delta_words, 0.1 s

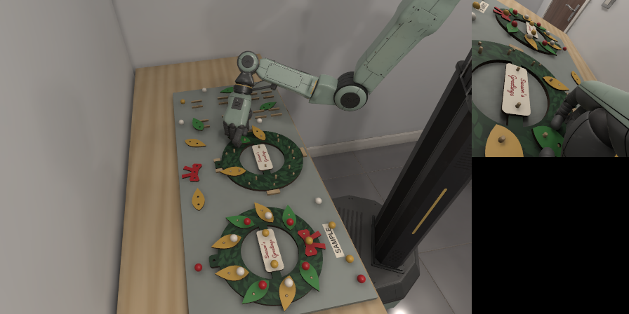R -5 749 799, -2 100 -5, -36 -6 -93, 18, tips 23 30 129, 23 81 131, 8 53 79, -14 50 69. Base. Camera 1636, -2 72 69, 100 3 0

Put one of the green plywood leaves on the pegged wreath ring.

R down 3 close 15t501503499i501495498m500499500r500500500 B500500500
